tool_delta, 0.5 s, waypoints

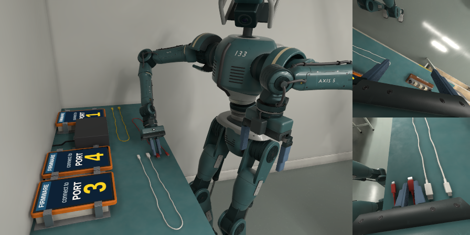R -64 650 1044, 27 76 -60, -91 0 -41, 15. L 241 369 599, 0 100 0, 57 0 -82, 110. Base. Camera 666, 2 41 91, 100 -4 0

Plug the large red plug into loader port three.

R526505441490499514486 L500500500500500500500 B500500500
